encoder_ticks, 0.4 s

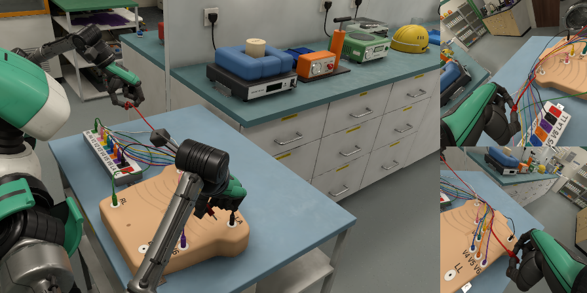R joints 151 96 -92 117 111 -94 13, 406 -348 1022, -13 15 -98, 94 33 -8, 0, tips 18 36 106, 19 57 108, 7 45 62, -10 43 56, -22 42 51. L joints 137 65 -80 121 106 -83 41, 443 142 1033, -13 -10 -99, -91 40 8, 1, tips 17 -35 106, 18 -58 108, 7 -45 62, -10 -43 56, -22 -42 50. Torso joints 113. Base. Camera 95 -792 1523, 51 68 -53, 82 -57 5
3764,3138,1004,3375,3316,977,2198,0,18,36,106,19,57,108,7,45,62,-10,43,56,-22,42,51,3606,2783,1140,3427,3257,1099,2518,1,17,-35,106,18,-58,108,7,-45,62,-10,-43,56,-22,-42,50,113,0,0,2048

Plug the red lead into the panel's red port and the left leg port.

3738,3268,981,3439,3452,1011,2184,0,20,49,100,21,45,100,7,45,63,-10,43,56,-22,41,51,3533,2812,1131,3465,3336,1265,2533,0,19,-48,99,21,-45,101,7,-45,63,-10,-43,56,-21,-42,51,113,0,0,2048
